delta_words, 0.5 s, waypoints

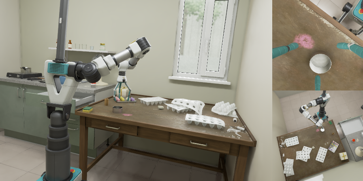R -106 370 1670, 0 100 -1, -97 1 25, 111, tips 0 -62 199, 53 31 199, -53 31 199. Base. Camera 509, 1 17 99, 100 -7 0

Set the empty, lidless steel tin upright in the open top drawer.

R left 29 down 30 away 62 tipaway 1 open 3t500499500i501501500m499501500 B500500500
